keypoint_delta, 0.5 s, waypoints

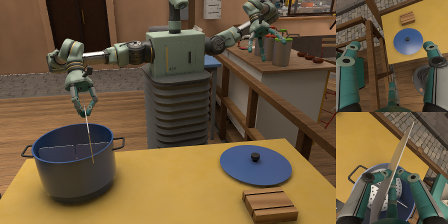R -293 371 840, 24 76 -61, -95 4 -32, 0, tips 0 -9 146, 5 4 145, -5 4 146. L 431 260 1227, 13 73 -67, -94 -12 -31, 142, tips 0 82 147, 71 -41 147, -71 -41 147. Base. Camera 694, -1 41 91, 100 3 0

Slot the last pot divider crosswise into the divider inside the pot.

R499500500524499508478501492t500522486i475485478m526483477 L499500500501500500501500500 B502534411
